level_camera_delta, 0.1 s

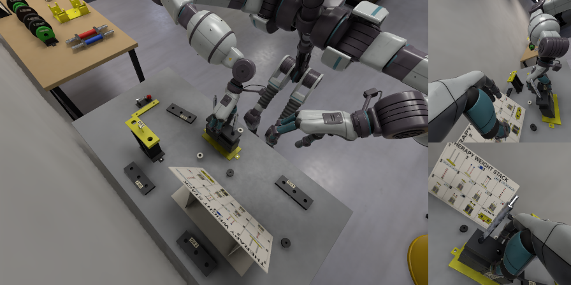R 63 718 502, 0 100 0, -70 0 -71, 50, tips 21 22 153, 30 92 155, 5 92 155. L 237 497 300, -30 95 4, 95 30 -11, 66, tips 21 -15 153, 30 -101 155, 5 -101 154. Base. Camera 881, 3 87 50, 100 -3 0

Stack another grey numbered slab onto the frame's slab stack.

R500518501500500500485t503537490i500476494m500486496 L501500501500500500501t500500500i500500500m500500500 B500500500
